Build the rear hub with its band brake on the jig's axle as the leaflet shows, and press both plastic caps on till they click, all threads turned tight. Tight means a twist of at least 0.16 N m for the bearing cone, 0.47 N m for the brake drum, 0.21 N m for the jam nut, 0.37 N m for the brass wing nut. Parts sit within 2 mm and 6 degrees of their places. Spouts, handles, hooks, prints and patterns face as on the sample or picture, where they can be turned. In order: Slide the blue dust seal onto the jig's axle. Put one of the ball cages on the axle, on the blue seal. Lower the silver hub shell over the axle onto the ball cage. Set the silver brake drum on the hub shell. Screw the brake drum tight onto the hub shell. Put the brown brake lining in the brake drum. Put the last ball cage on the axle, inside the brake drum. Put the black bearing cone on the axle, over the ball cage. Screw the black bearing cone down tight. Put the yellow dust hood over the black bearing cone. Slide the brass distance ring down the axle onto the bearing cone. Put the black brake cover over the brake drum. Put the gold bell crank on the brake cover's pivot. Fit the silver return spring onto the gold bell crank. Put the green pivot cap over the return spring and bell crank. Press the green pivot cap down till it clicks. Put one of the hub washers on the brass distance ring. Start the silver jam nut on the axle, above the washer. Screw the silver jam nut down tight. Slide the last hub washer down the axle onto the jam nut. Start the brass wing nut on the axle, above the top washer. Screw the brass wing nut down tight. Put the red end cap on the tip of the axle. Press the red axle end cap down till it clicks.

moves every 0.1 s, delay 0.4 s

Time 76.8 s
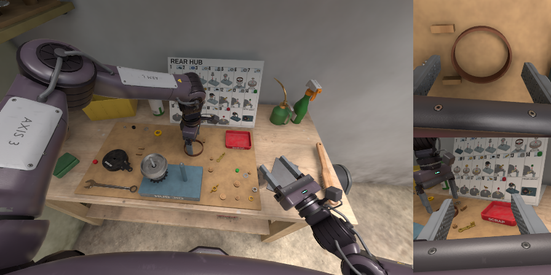C551 R556611316456500590590504544077e631556225 L487644358500600500479500402101e438539312

R540489499e496484487
R528492499
R516495499
R506497499
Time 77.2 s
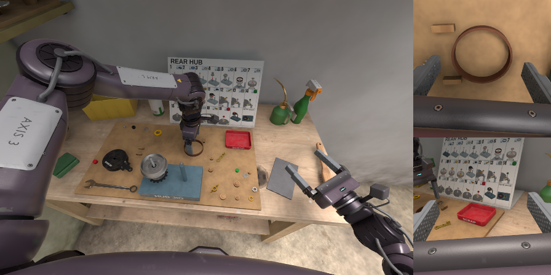C551 R578606316456500590590500544110e630543216 L487644358500600500479500402101e438538312

hold
R499499499
R499499499
hold
